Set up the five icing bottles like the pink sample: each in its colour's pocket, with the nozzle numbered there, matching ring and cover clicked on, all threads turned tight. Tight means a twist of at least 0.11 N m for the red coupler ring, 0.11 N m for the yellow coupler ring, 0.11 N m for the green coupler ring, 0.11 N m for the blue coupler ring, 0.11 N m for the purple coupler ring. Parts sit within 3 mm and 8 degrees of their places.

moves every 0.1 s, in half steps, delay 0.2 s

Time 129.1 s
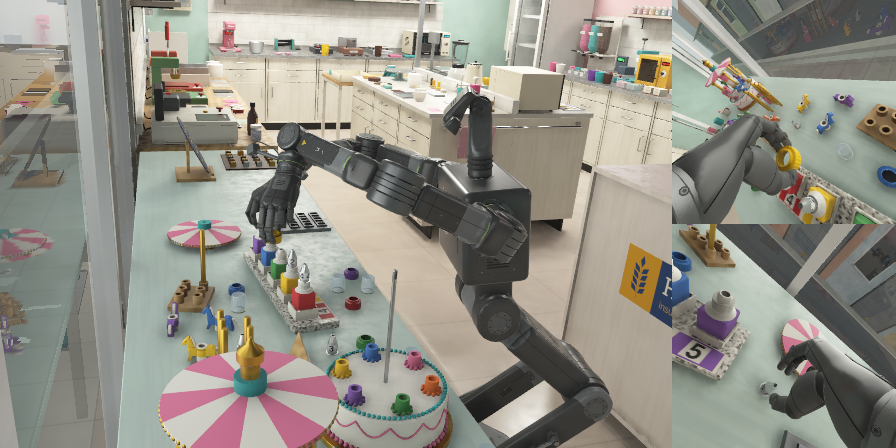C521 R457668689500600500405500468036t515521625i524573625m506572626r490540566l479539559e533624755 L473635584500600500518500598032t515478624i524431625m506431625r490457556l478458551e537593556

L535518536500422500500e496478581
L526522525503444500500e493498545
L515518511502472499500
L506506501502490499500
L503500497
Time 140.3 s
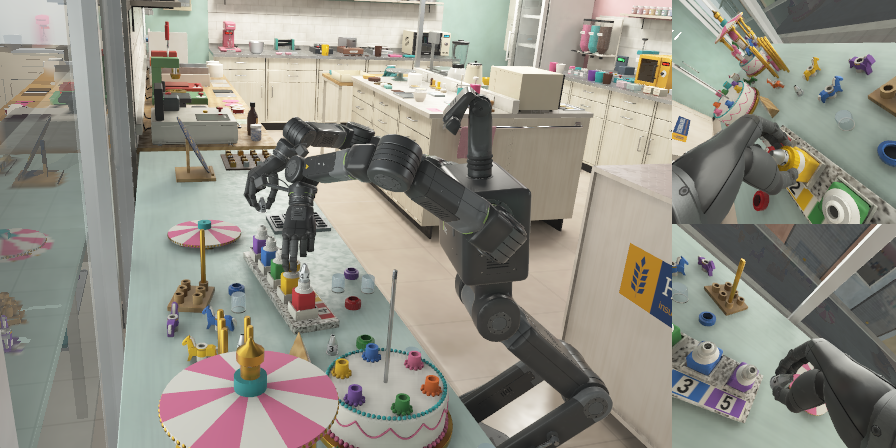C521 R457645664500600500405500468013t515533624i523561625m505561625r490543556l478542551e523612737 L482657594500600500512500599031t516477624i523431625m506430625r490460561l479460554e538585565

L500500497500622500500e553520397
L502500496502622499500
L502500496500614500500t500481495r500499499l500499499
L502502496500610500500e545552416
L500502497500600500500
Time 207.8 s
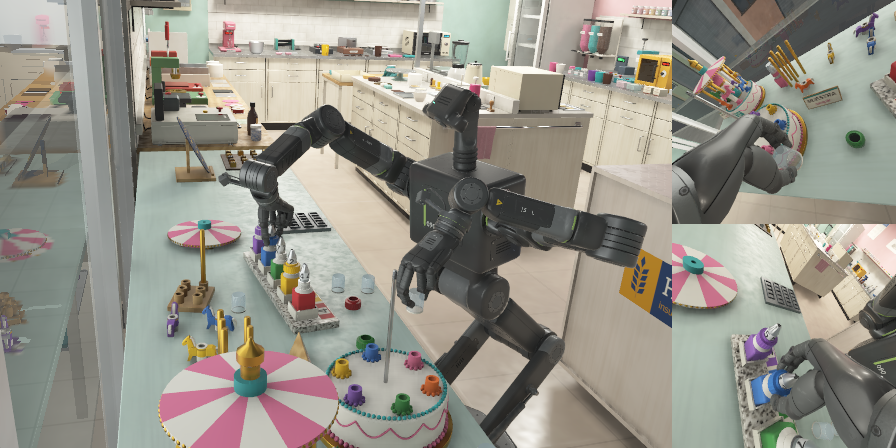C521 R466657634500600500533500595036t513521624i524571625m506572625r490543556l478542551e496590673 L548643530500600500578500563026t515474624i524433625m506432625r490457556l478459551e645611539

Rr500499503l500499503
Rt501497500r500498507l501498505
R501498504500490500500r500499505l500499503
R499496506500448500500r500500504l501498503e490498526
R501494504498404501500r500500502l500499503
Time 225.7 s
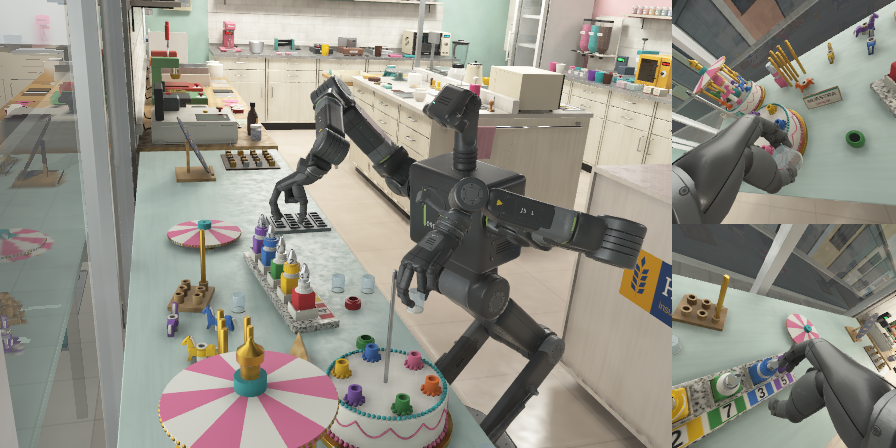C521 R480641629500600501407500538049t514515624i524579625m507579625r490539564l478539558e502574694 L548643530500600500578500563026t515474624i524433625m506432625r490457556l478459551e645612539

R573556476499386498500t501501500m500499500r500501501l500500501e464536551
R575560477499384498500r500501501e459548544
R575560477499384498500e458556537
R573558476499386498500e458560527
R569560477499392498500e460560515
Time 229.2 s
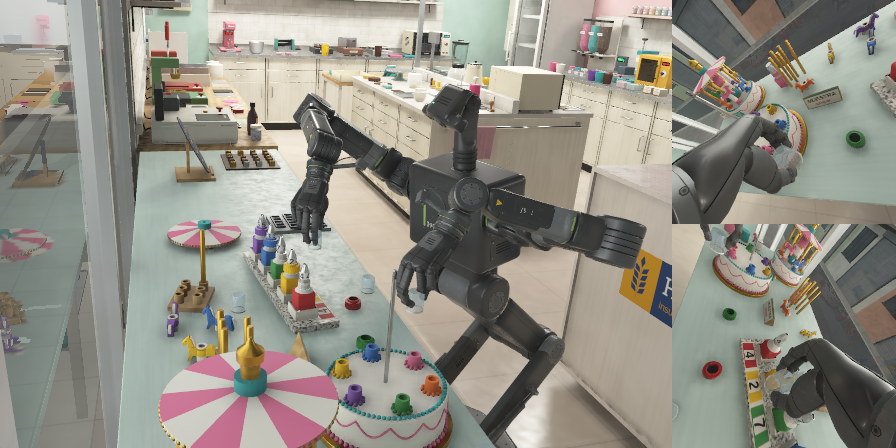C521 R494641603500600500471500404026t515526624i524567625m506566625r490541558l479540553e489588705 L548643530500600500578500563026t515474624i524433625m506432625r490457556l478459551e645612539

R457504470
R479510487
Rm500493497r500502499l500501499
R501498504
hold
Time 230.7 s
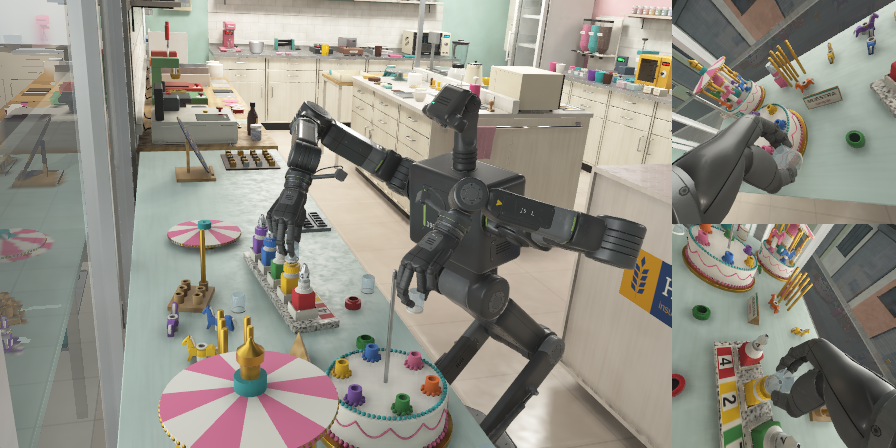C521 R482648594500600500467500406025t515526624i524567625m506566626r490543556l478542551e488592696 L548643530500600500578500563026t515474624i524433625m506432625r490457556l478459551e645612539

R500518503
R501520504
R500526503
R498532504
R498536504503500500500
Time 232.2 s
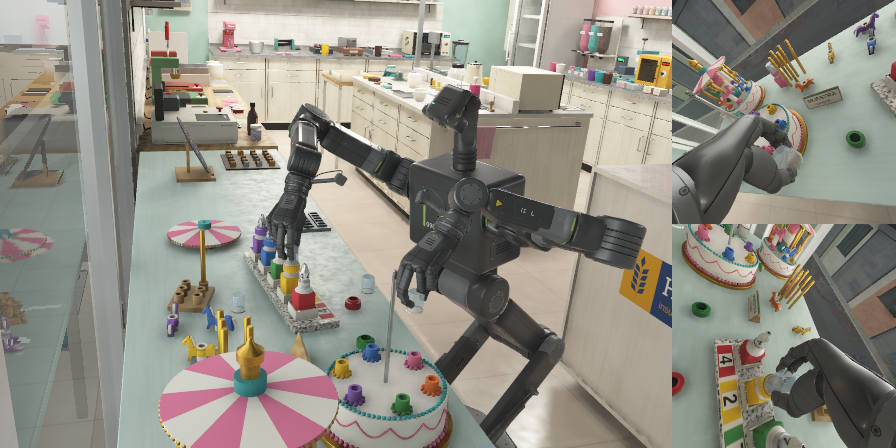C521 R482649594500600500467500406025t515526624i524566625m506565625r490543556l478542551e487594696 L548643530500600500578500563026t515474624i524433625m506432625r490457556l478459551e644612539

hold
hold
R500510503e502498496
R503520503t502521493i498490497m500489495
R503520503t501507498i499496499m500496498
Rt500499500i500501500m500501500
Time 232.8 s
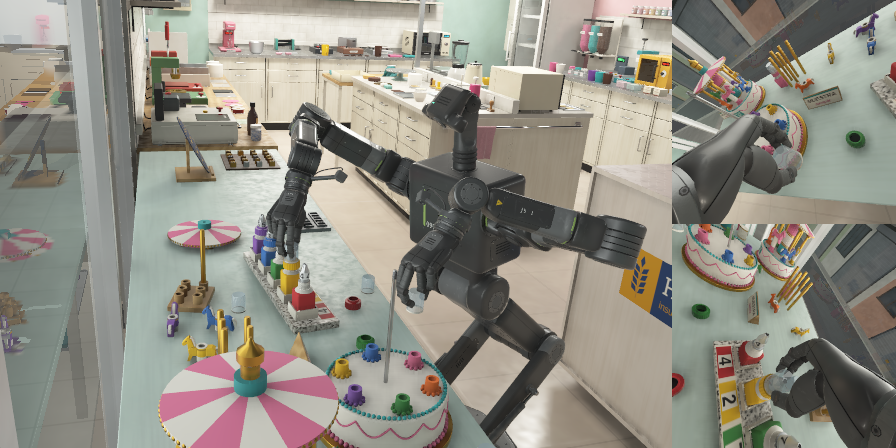C521 R482649594500600500467500406025t515526624i524566625m506565625r490543556l478542551e487593696 L548643530500600500578500563026t515474624i524433625m506432625r490457556l478459551e645612539

Ri500502500
R498500504t500499500i500502500m500502500
R498476504t500499500i500502500m500503500
R505446503500498500500t500497500i500503500m500504500
R534430503500486500500t500492500i500509500m500509500r500498504l501498502
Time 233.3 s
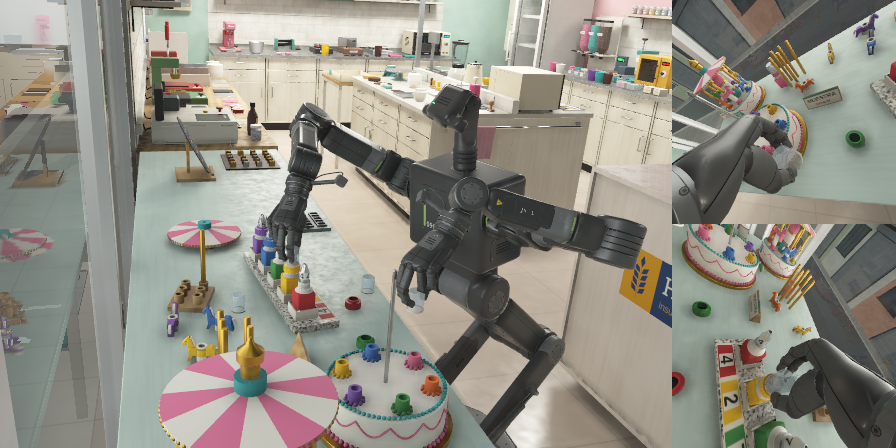C521 R482651595500600500467500406029t515524624i524569625m506567625r490543556l478542551e487593696 L548643530500600500578500563026t515474624i524433625m506432625r490457556l478459551e644612539

R566444505500470500500t500498500i500503500m500503500r500499503l500499503e508484504
R592494505500458500500t500495500i500506500m500506500r500498507l500498505
R599546504500454500500t500498500i500502500m500503500r500499505l500499504
R598588505500456500500t500495500i500505500m500506500r500500504l500500503
R591596503499458498500t500498500i500501500m500502500r500500502l500500502e485536479
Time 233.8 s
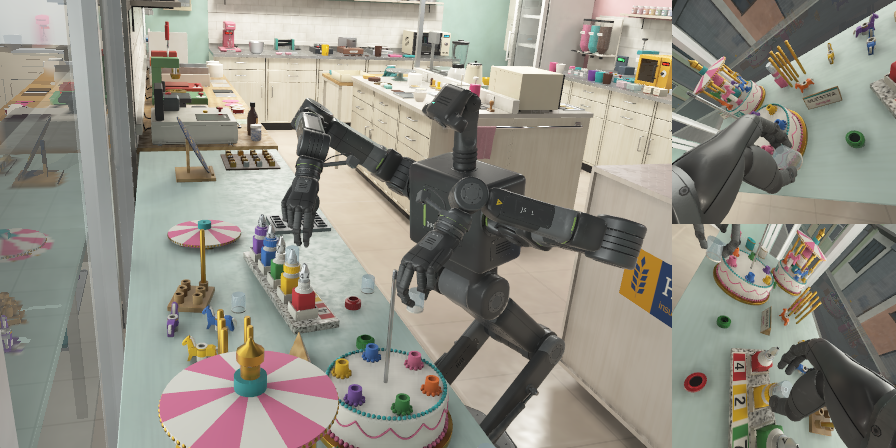C521 R493640595499600500483500401042t515518624i524575625m506575625r490541560l478540554e488590697 L548643530500600500578500563026t515474624i524433625m506432625r490457556l478459551e645612539

R589598504499460498500t500497500i500503500m500503500r500500502
R585592505500462500500l501500501
R563578505500472500500r500499501l501500501 Lt502486497m500505499
R539562504499482498500r500499501
R515534503499492498500l500499501
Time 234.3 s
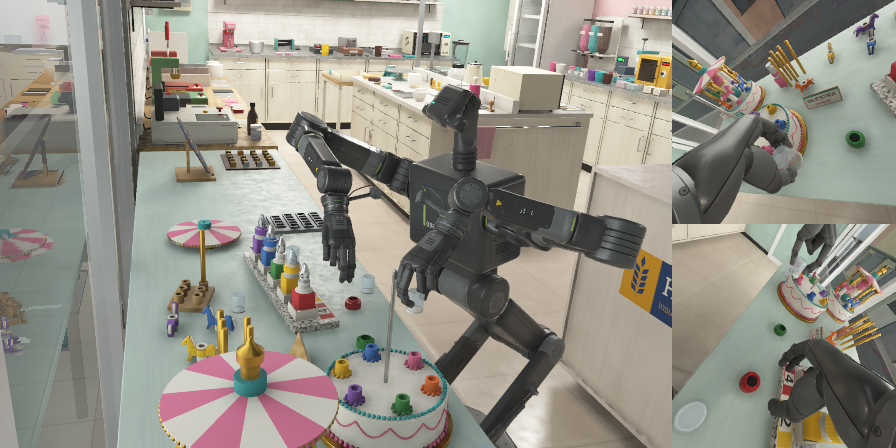C521 R516663595499600500519500402052t514514624i524580625m506580625r490541565l478540558e485600691 L548643530500600500578500563026t515474624i524433625m506432625r490457556l478459551e645612539

R504512505
hold
hold
hold
hold
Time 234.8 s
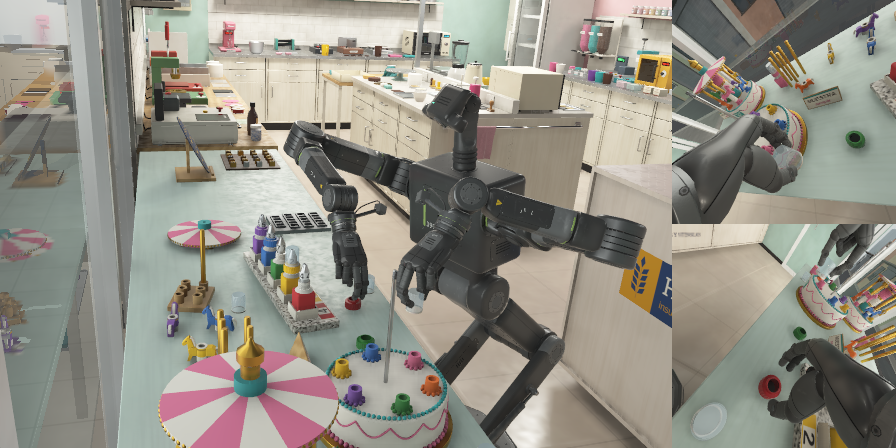C521 R521672595500600500527500404053t514513624i524581625m506581625r490540566l478539560e483604688 L548643530500600500578500563026t516473624i524432625m506431625r490457556l478459551e644612539

hold
R498496501
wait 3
R500512503t501502500i500499500m500499500
R500526503t501507500i500497500m500497500r500501499l500500499e501504492
R501536504t500504500i500495500m500495500r500501500l501500500
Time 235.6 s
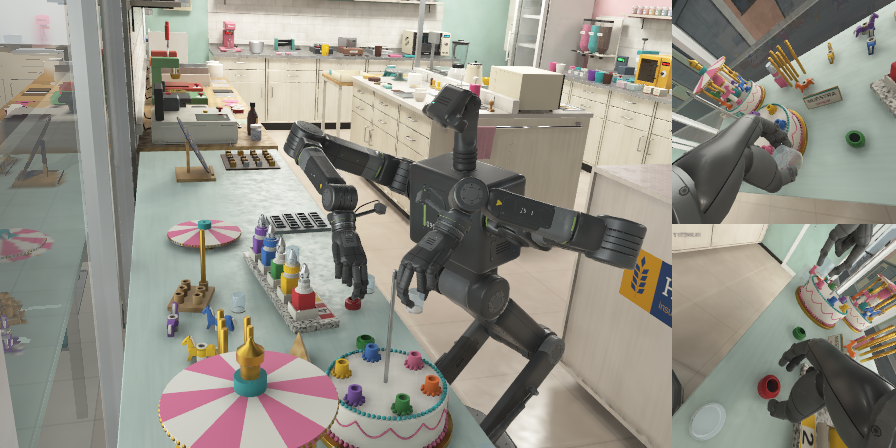C521 R520672595500600500527500404053t514513624i524581625m506581625r490540566l478539560e483604688 L548643530500600500578500563026t516473624i524432625m506431625r490457556l478459551e645612539

R501534504t500504500i500498500m500498500
R500528503t500501500i500498500m500498500r500500501
R500518503t500504500i500495500m500495500
Rt500504500
Rt500504500i500495500m501495500
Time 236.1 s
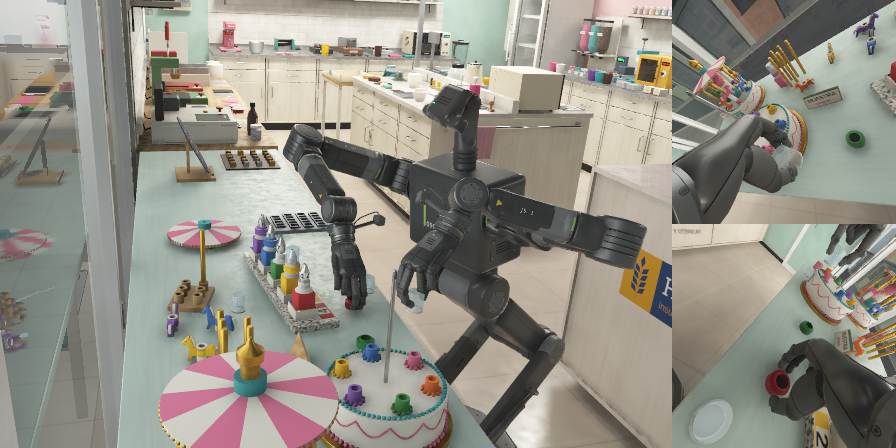C521 R520680595500600500527500404043t515519624i524576625m506576625r490541566l479539559e483607687 L548643530500600500578500563026t516473624i524432625m506431625r490457556l478459551e645612539

Rt500504500i500495500m501495500
Rt500499500i500495500m500495500
Rt500503499i500499499m500499499 Lt500487497m500507498
R498492504t501510498i499498499m500498498r500500498l500501498
R492468509500494500500t501516497i499496499m500496498r500500497l500500497
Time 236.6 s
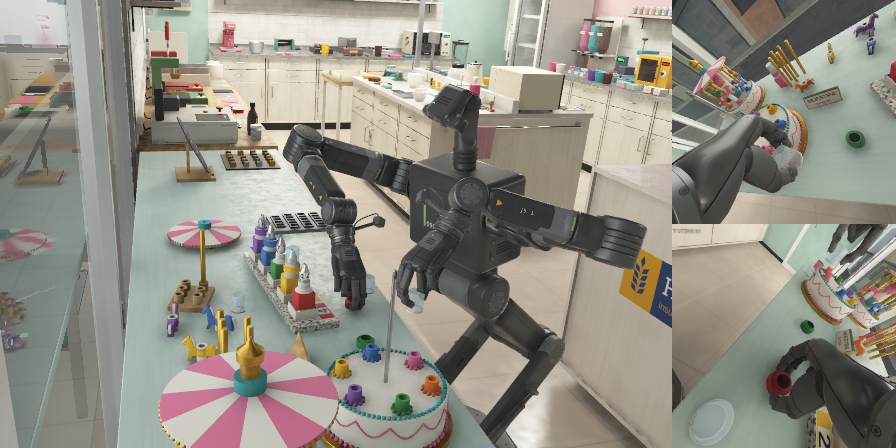C521 R520680595500600500527500404034t515520625i524569626m506570626r490540566l479539560e483607686 L548643530500600500578500563026t516473624i524432625m506431625r490457556l478459551e645612539

R484440518500484500500t501515497i499494499m499494498
R464424538500464500500i499493499m499493498r500500497l501500497e478540555
R447422559500446500500m500492498r500500497e471570565
R427424578500430500500r500500497l501501498e476570562
R419426587500418500500m500493498r500500497l500500498
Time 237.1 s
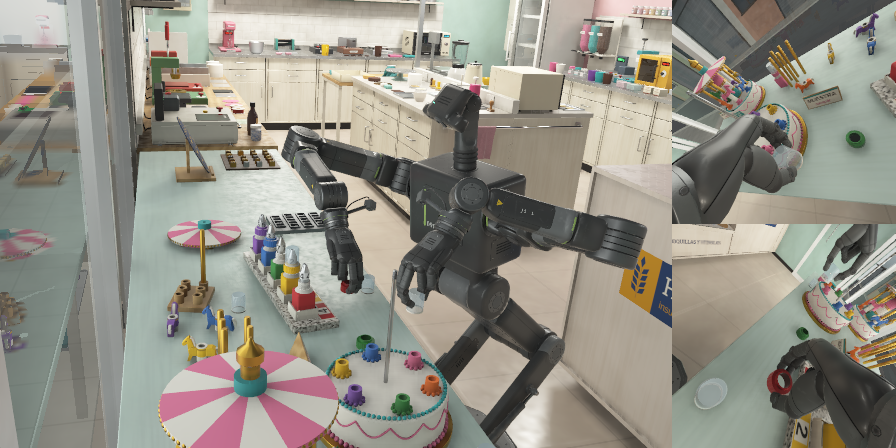C521 R516669600500600500542500409032t515524624i524570625m506571625r490540562l479539556e481609692 L549643530500600500578500563026t515473624i524433625m506431625r490457556l478459551e645612539

R413426592500410500500
R413428592502408499500r500501497l500500498
R410430595502406499500e504484489
R410434595502406499500e507470476
R424444581500422500500r499501499l500501499e507470476
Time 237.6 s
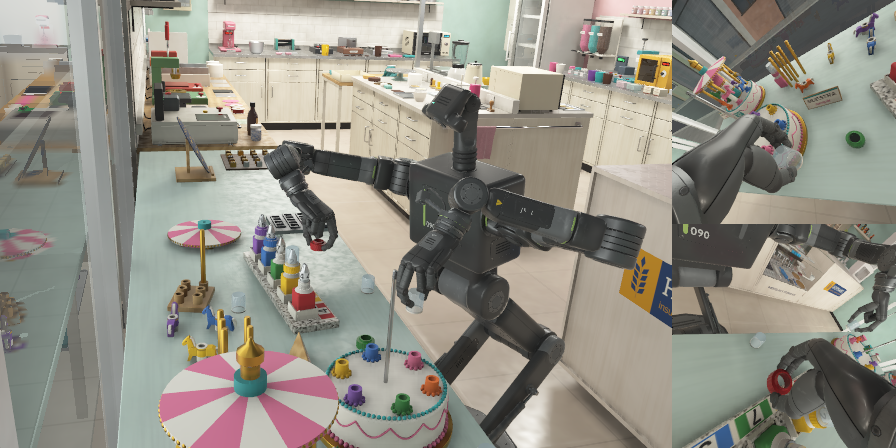C521 R495651621500600499591500459032t515523624i524570625m506570625r491541558l479540553e477620703 L548643530500600500578500563026t515473624i524433625m506431625r490457556l478459551e645612539

R446462560501444502500e505480481
R463476541503458503500e510462487
R468482534504464502500r500501499l500501499e519428492 Le500500500
R470480533503466503500e533398493
R470482535501468502500e544390487
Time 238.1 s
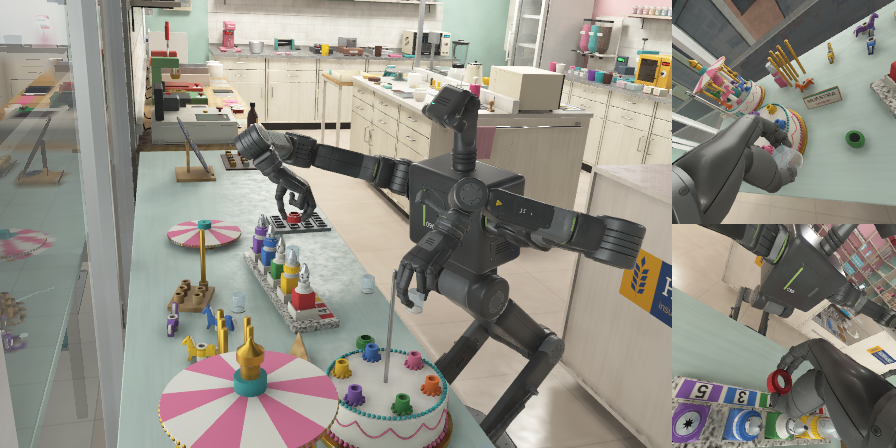C521 R480641637501600499599499513032t515523624i524570625m506570625r490542557l479541551e479613700 L548643530500600500578500563026t515473624i524433625m506431625r490457556l478459551e645613539

R468484537500466500500e553394477
R465486536500466500500e562400462
R468488534500470503500e560418456 Lt502487497i499506499
R479490522500482503500e540452470
R492498512e516484484
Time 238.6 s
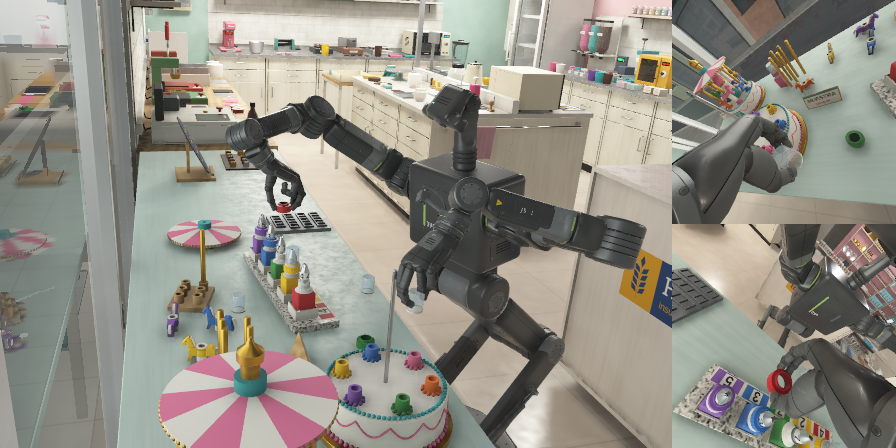C521 R472637645501600500592499540032t515523624i524570625m506570625r490542556l478541551e490588695 L548643530500600500578500563026t515473624i524433625m506431625r490457556l478459551e645612539

hold
hold
hold
hold
R503498503
R504498505
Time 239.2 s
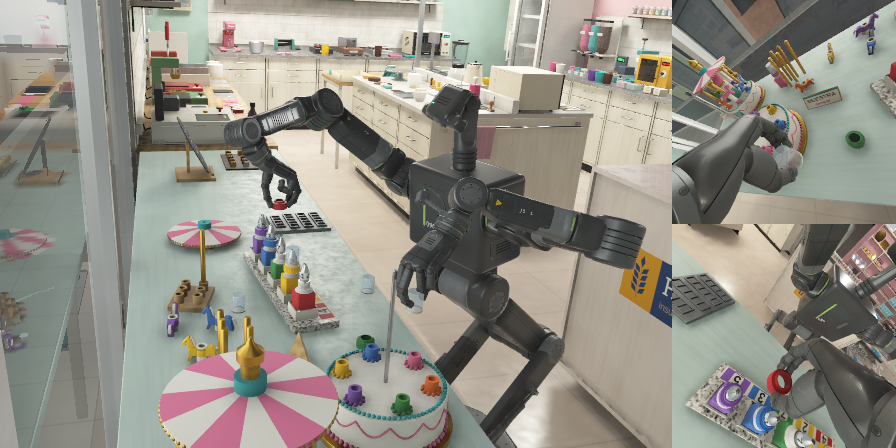C521 R470636647500600500590500545032t515523624i524570625m506570625r490542556l478541551e495582691 L548643530500600500578500563027t516473624i524432625m506432625r490457556l478459551e645612539

hold
hold
hold
B500501500
B503507500
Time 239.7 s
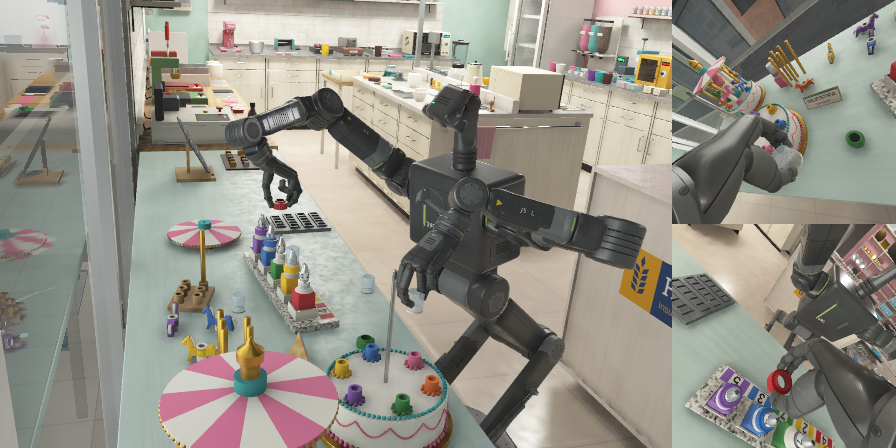C521 R471636647500600500589500545032t515523624i524570625m506570625r490542556l478541551e495582692 L548643530500600500578500563027t516473624i524432625m506432625r490457556l478459551e645612539

B506518500
B510530500
Rt500513497 B514539500
B517548500
B519556500
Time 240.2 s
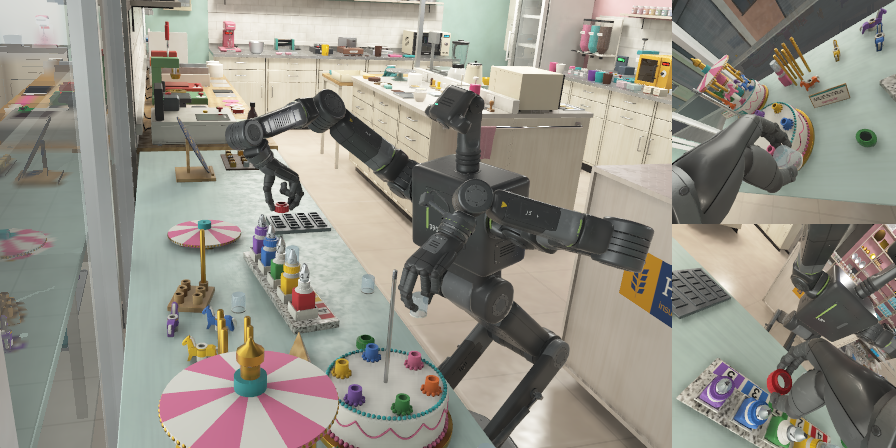C521 R473637639500600500590500545032t515523624i524570625m506570625r490542556l478541551e497582685 L550643522500600500578500563027t516473624i524432625m506432625r490457556l478459551e646612532

B521560500
B522563501
B521562501
B521562500
R503498503 B520557500
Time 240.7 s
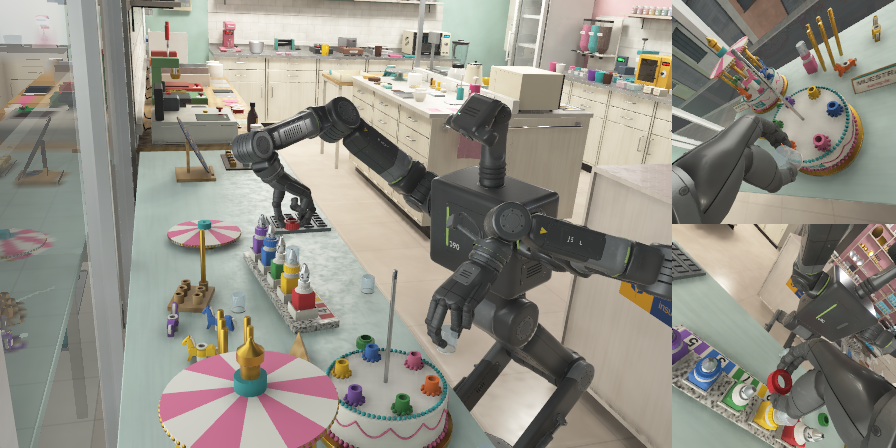C521 R482637607500600500589500545032t515523624i524570625m506571625r490542556l478541551e505582656 L560643491500600500578500563027t516473624i524432625m506432625r490457556l478459551e655612503

B518552500
B515544500
Lt500487497 B513535500
B509524500
B505513500
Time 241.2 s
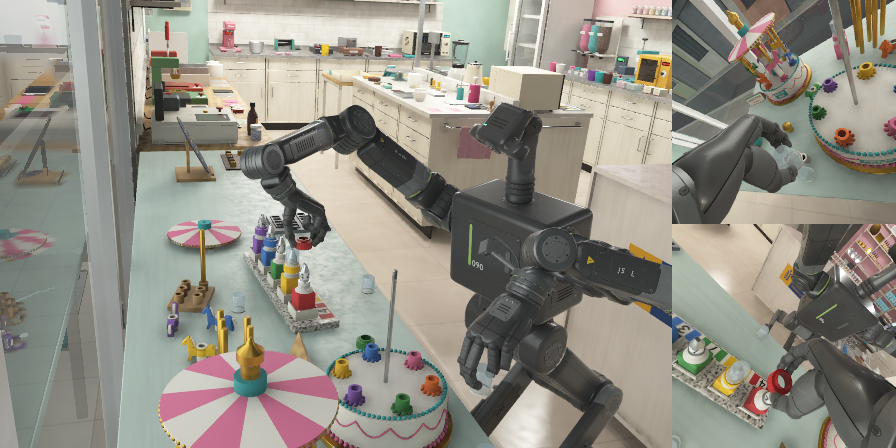C521 R490637579500600500589500545032t515523624i524570625m506571625r490542556l478541551e514582627 L568644463500600500578500563027t516473624i524432625m506432625r490457556l478459551e664612474

hold
hold
hold
hold
hold
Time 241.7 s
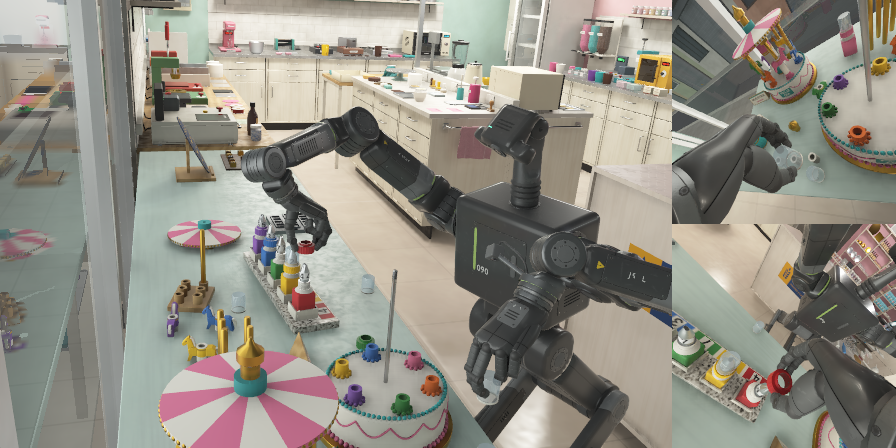C521 R491637576500600500589500545032t515523624i524570625m506571625r490542556l478541551e516582621 L569643459500600500578500563027t515473624i524433625m506431625r490457556l478459551e665612467

hold
hold
hold
hold
hold
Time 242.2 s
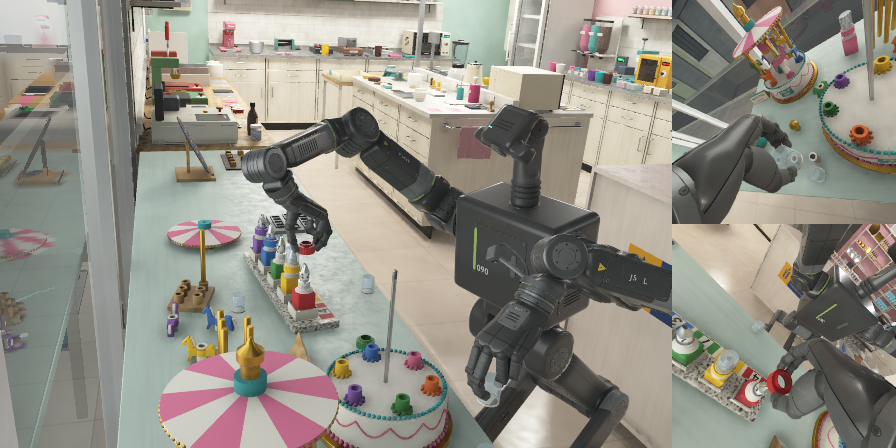C521 R491637574500600500589500545032t515523624i524570625m506571625r490542556l478541551e516582620 L569643458500600500578500563027t515473624i524433625m506431625r490457556l478459551e666612467

hold
R501516502500484500500e490514500 L496498529
R500532503500470500500e482524500 L487498560
R499528506500474500500e483522501 L480496592
R498510504 L476496606
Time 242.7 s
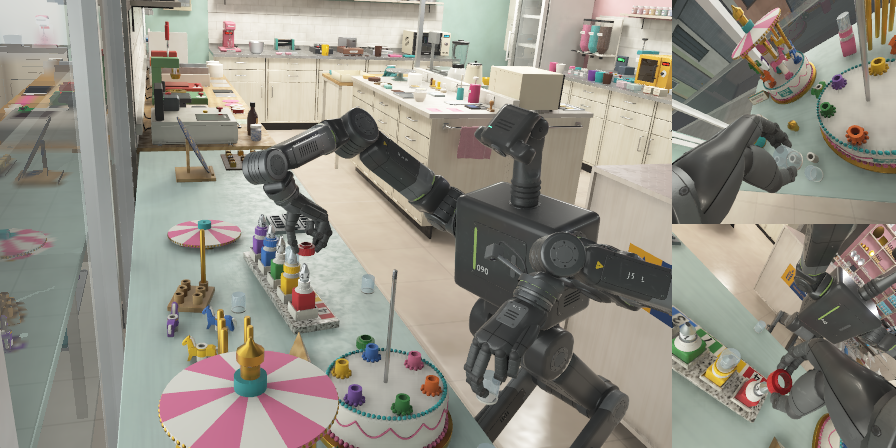C521 R492639574500600500586500550032t515523624i524570625m506571625r490542556l478541551e515582620 L569643461500600500578500563027t515473624i524433625m506431625r490457556l478459551e665612467

L481498596
L486498574
L495498541
hold
hold
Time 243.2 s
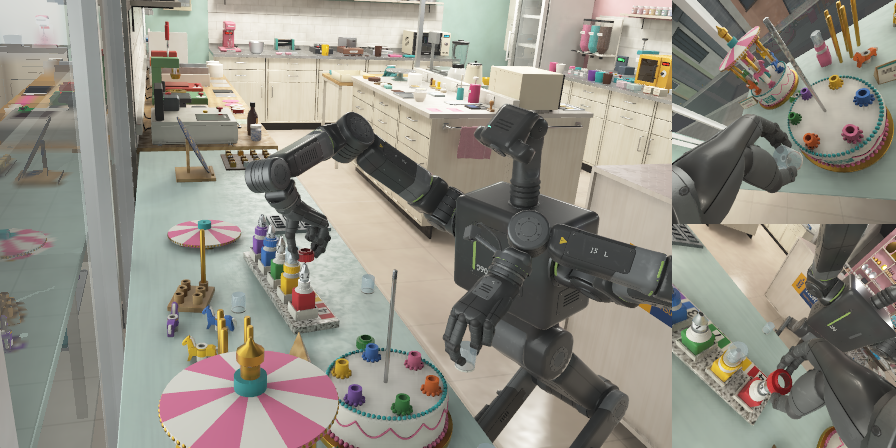C521 R491641575500600500582500557032t515523624i524570625m506571625r490542556l478541551e513585620 L564643482500600500578500563027t515473624i524433625m506431625r490457556l478459551e657606467

hold
hold
R498512504t501517496i499491498m500492498 L489498527t501484496i499507498m499509497
R497526505e482524510 L481498552t502483495i499508498e461470506
R497542505t502518496i499490498m500491498e473536512 L477498563t502482495i499509498m499510497
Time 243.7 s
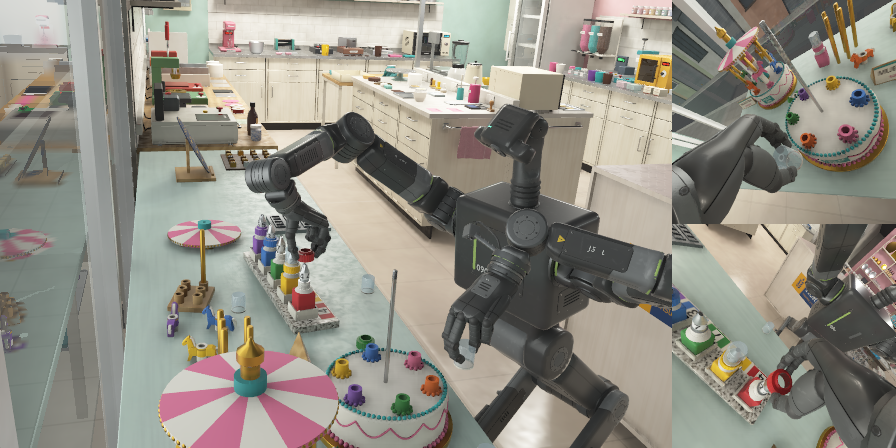C521 R491641575500600500582500557032t515523624i524570625m506571625r490542556l478541551e513585620 L564643483500600500577500563026t515473624i524433625m506432625r490457556l478459551e656605467

R498546504e473540514 L479496556
R501542504e477536513 L488498536t501482495
R503534503e479536515
R503526500e484530508
R503520500e487526506
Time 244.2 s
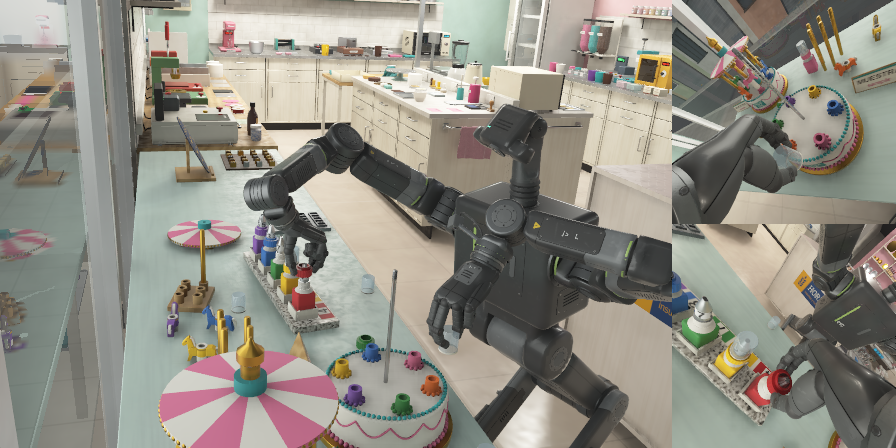C521 R490651575500600500582500557031t515523624i524570625m506570626r490542556l478541551e508592623 L559643494500600500578500563026t516473624i524433625m505432625r490457556l478459551e647599468

R501512502e490520503
R500508503500508500500
R500504503500546500500
R500502503500590500500e484528560
R499500506500618500500e480542592
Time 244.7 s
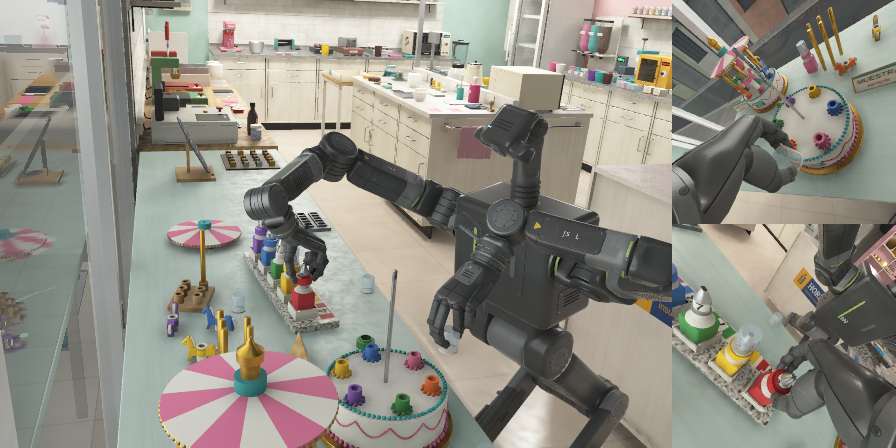C521 R491656575500600500584500554031t514523624i524569625m506570626r490542556l478541551e505598625 L560643494500600500578500563026t515473624i524433625m505432625r490457556l478459551e647599468

R499500506499624498500e484548609
R499500506499624498500e497540619
R501500504500624500500
R501500504500624500500
R501500504500624500500t504518496m500490497e535500611
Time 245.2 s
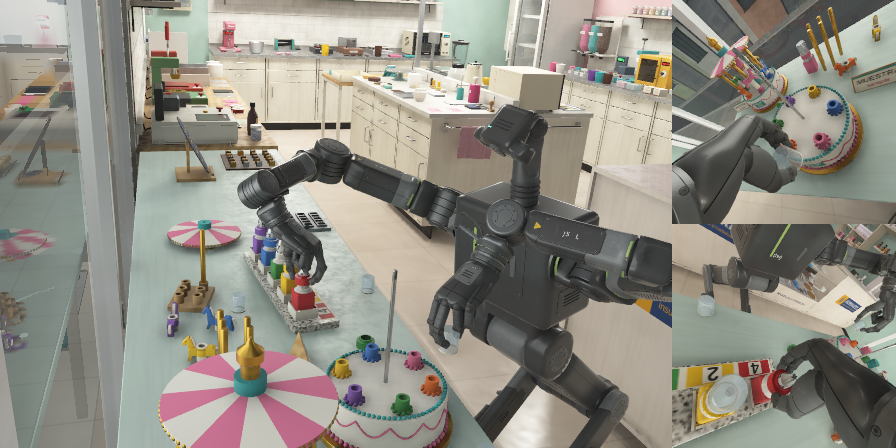C521 R491656575500600500592500462031t514524624i524569625m506570626r490542556l478541551e502606645 L559643494500600500578500563026t515473624i524433625m505432625r490457556l478459551e647599468

R501500504498620501500
R501500504498614501500e542478577
R503500503499604498500
R503500503499594498500
R504500502500584500500 L501498502
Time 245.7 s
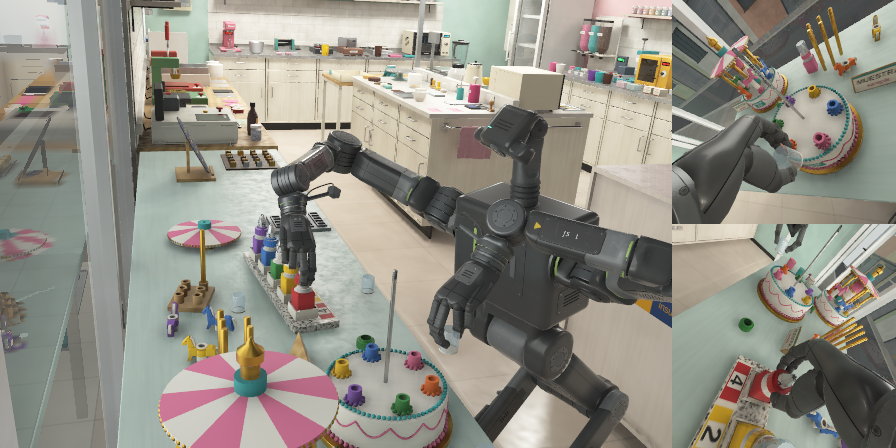C521 R491656575500600500517500401031t515524624i524570625m507570626r490542556l478541551e510606669 L559643494500600500578500563026t515473624i524433625m505432625r490457556l478459551e647599468

R504500502501580502500e515478509
R504500502501582502500e502494499
R503502503500584500500e491504489
R501502502502590499500e479504468
R503502500502598499500e470502445
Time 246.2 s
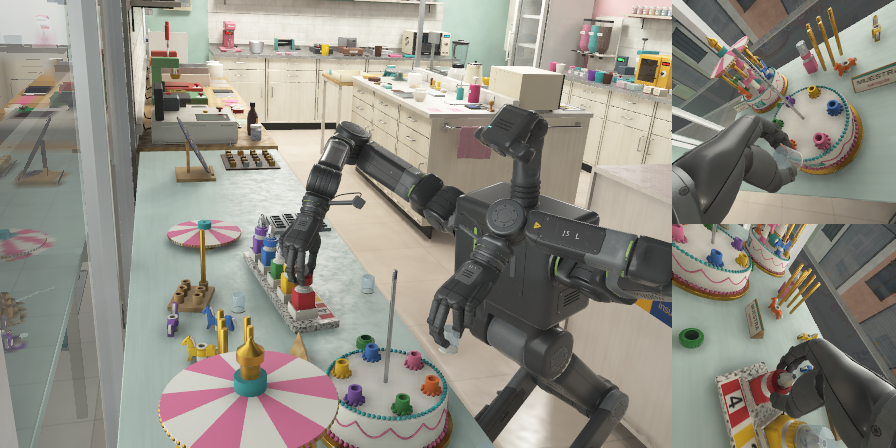C521 R491656575500600500448500415031t516523624i524570625m507570626r490542556l478541551e515601674 L559643494500600500578500563026t515473624i524433625m505432625r490457556l478459551e647599468

R503502500502608499500
R504502499502616499500
R504502499503620500500
R504502499503622500500e495450372
R503502500503622500500e505454377
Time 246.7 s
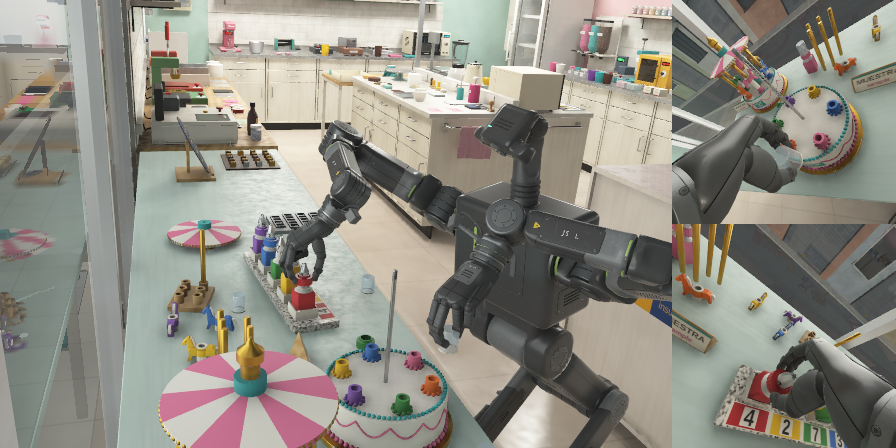C521 R491656575501600499401501487031t516523625i524570625m507570626r490542556l478541551e509598660 L559643494500600500578500563026t515473624i524433625m505432625r490457556l478459551e647599468

R501500502502624499500
R501502502502622499500e505488400
R501502502500622497500e509492410
R501502502502622499500e513492422
R501502502502622499500e515492433
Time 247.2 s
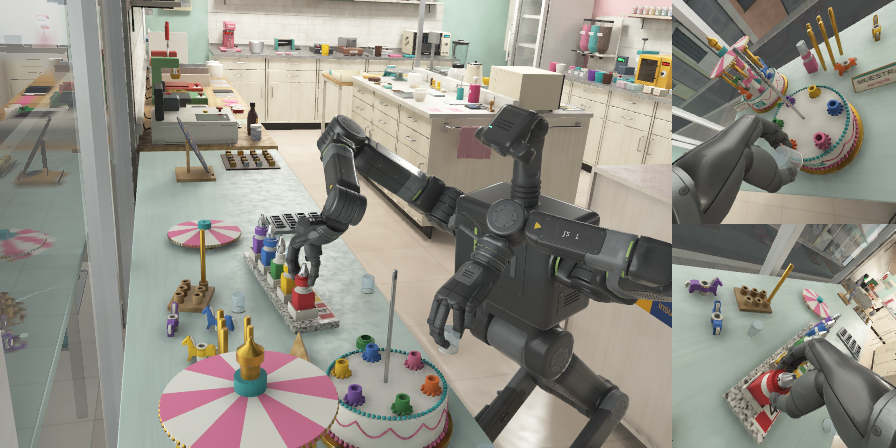C521 R491656575500600500439500579031t516523625i524569625m507570625r490542556l478541551e509589633 L560643494500600500578500563026t515473624i524433625m505432625r490457556l478459551e647599468

R501502502502598499500t501510498i499495499m500496499e519486448
R500500500499560498500t500501500i500500501m500499500e519482466 Lt500482495m501510496
R500500503497526500500t500499500i500501500m500501500
Rt500498500i500501500m500501500e508492494
Rt501498500i500502500m500502500
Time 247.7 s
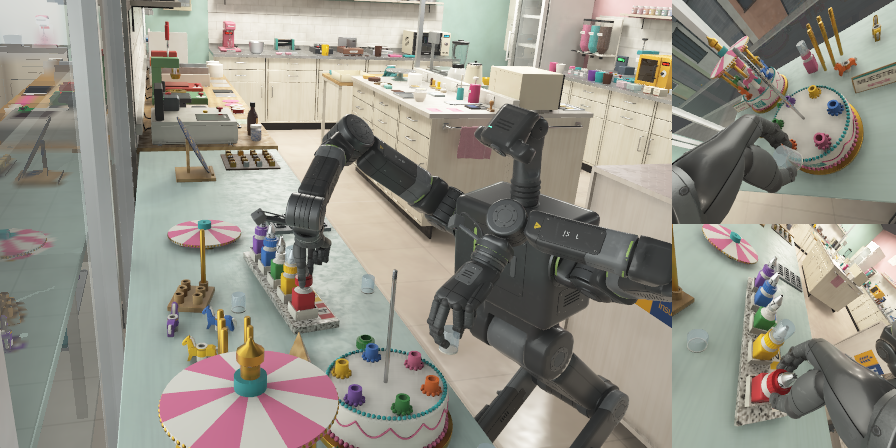C521 R491656575500600501512499599034t515522625i524571626m507571626r490542556l478541551e513586618 L560643494500600500578500563026t515473624i524433625m506432625r490457556l478459551e647599468

Rt501498500i500503500m500503500
Rt500494500i500507500m500507500r500500503l500500502
R501498502r500499504l500499503
Rt499497500r500497504l501498506
R501498502500496500500r500499505l500499503
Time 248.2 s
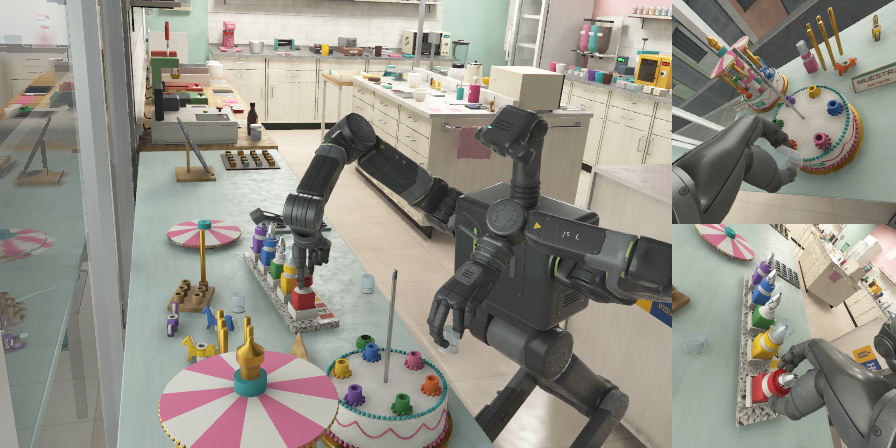C521 R491657575500600500514500599044t516517625i524576626m507577626r490542558l478541552e514585617 L559643494500600500578500563026t514473624i524433625m507432625r490457556l478459551e647599468

R500498503500460500500r500499505 L498498501
R501496504500414500500r500500504l500500502 L493498501
R501494504500382500500e509474549
R501496504500376500500r500500501 Lt502482495
R503498503500374500500r500500501l500500502
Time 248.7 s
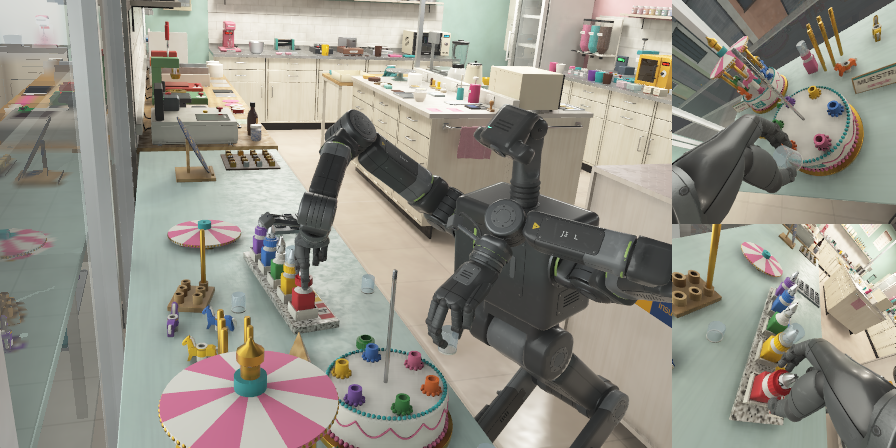C521 R491657575500600500476500597048t515515625i524578626m507579626r490540565l478540557e515583620 L559643494500600500578500563026t514473624i524433625m507432625r490457556l478459551e646599468

R501498502500372500500e480520605
R500496503498372501500e468552622 L498498501
R498498504498374501500l501499501
R498500504498374501500
R500498503498374501500e502566625
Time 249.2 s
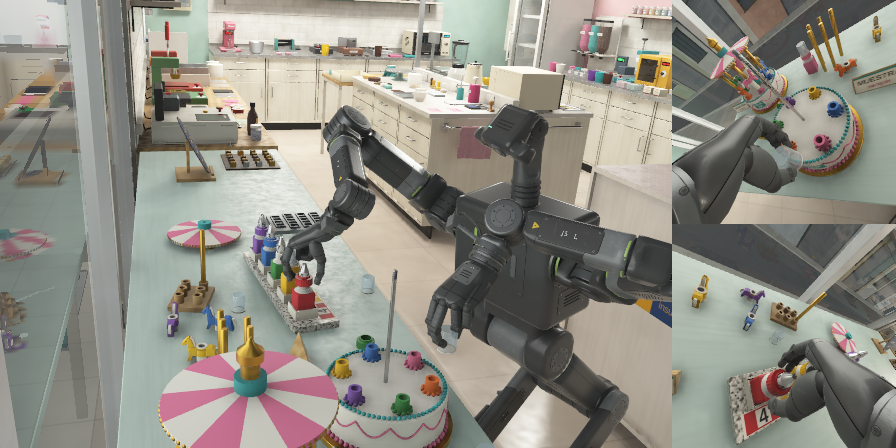C521 R491656575501600500403500524048t515515625i524578626m507579626r490540566l478540559e512585642 L558643494500600500578500563026t515473624i524433625m507432625r490457556l478459551e646599468

R501496502498382501500
R501496502498392501500
R500498503500398500500e508554560
R498498501500404500500
R500498500499408498500e494550521 Lt503482495
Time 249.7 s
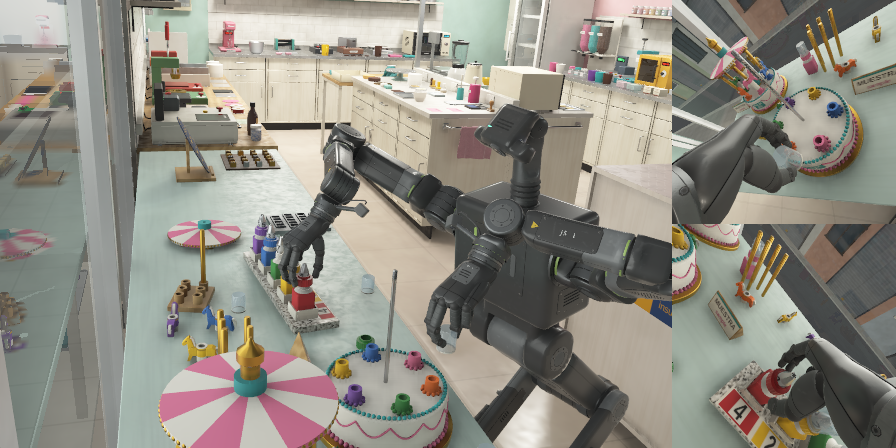C521 R491656575500600500428500431048t515515625i524578626m507579626r490540566l479539560e512601670 L558643494500600500578500563026t515473624i524433625m507432625r490457556l478459551e646599468

R500498500499408498500e483560504
R498500501500404500500e473566486
R500500500498402501500e466562468
R501498502498394501500
R503498500500384500500
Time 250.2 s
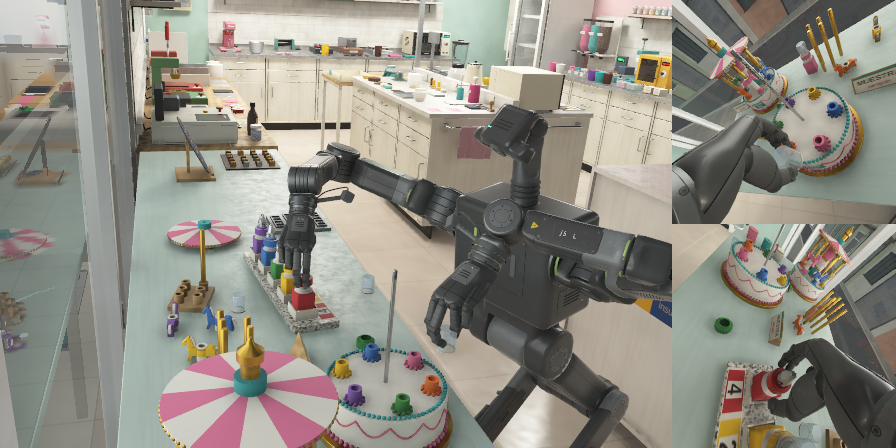C521 R491656575500600501500501400048t515515625i524578626m507579626r490540566l479539560e509615674 L558643494500600500578500563026t516473624i524433625m507432625r490457556l478459551e646599468

R504496499500376500500
R504498499500374500500
R503500500498372501500e473492385
R503498500498372501500
R504498499501386502500e491484398
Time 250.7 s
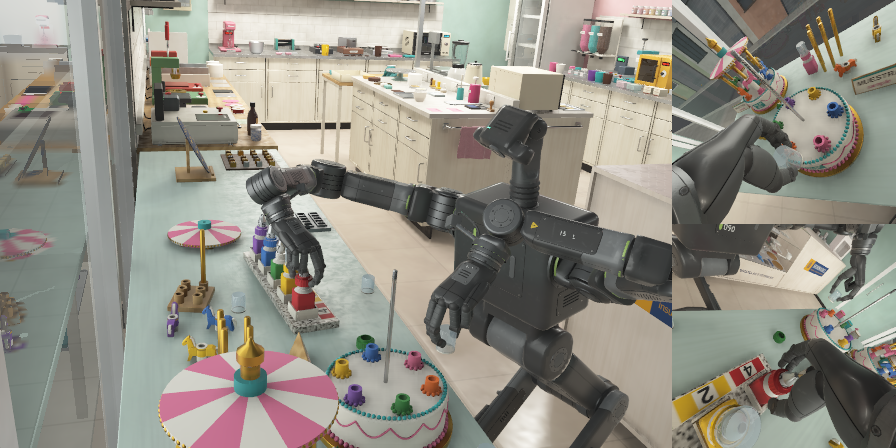C521 R491656576500600500585500447048t515515625i524578626m507579626r490540566l479539560e501621656 L558643494500600500578500563026t516473624i524433625m507432625r490457556l478459551e646599468

R503500500501404502500e497478414
R502498499503416503500t500501500i499498500m500498500e511442434
R503496500500414503500t500503499m500498499e525406436 Le502500499
R501496502500406503500t500510499i499495499m499495499r500500498l500501498e536390434
R501496502500410503500t500505500i500496500m500495500r499500500l500501500e536412439
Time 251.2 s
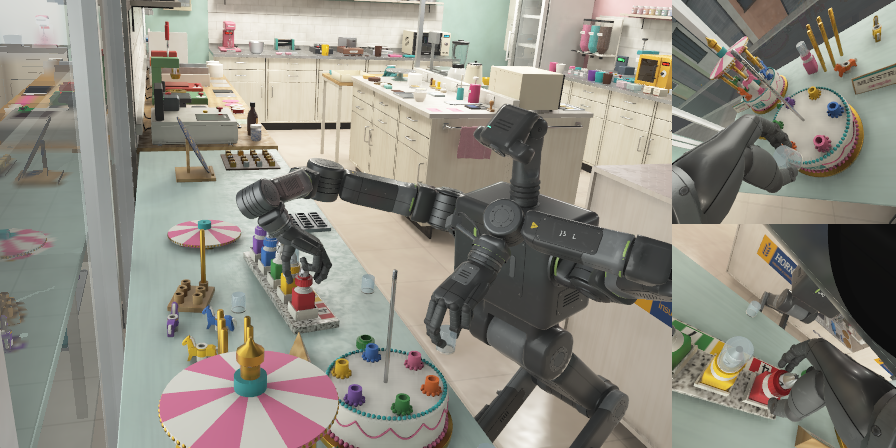C521 R491657575501600500595500531047t515516625i524577626m507578626r490540566l479539560e499616634 L558643494500600500578500563026t516473624i524433625m507432625r490457556l478459551e646599468

R501498502501434502500t500503500i500494500m500495500r500500501e525450461
R501500502500466500500t500497500m500495500r500500501l500500501
Ri500494500m500495500
R500498503500496500500i500494500m500498500
Ri500497500m500501500
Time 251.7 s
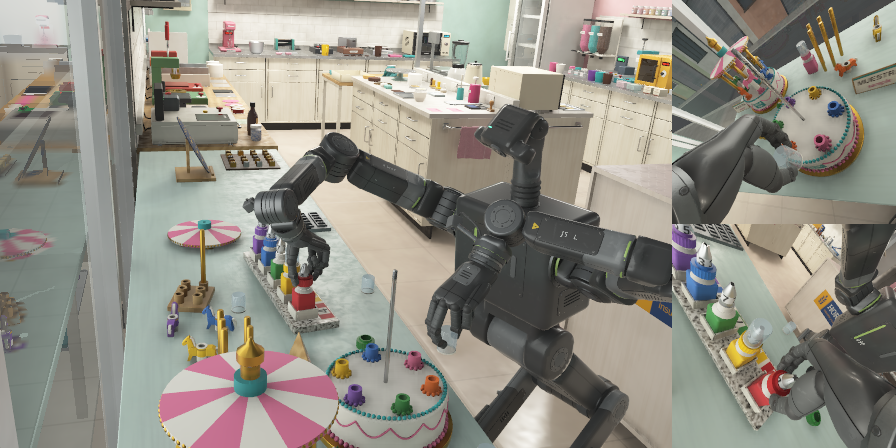C521 R491656575500600500565500576036t515520624i523570626m506571625r490540566l479540560e505598623 L558643494500600500578500563026t516473624i524433625m507432625r490457556l478459551e646599468

Rt500508499i500498499m500498499r500500499l500500499
Rt501514498i500495498m500494498r500500497l500500497 Lt500482495
Rt500509499i500496499m500496499l501500497
Rt500508499i499495499m500496499r500500497
Rt501510499i499494499m500495499r500500497l501501498 L504498502
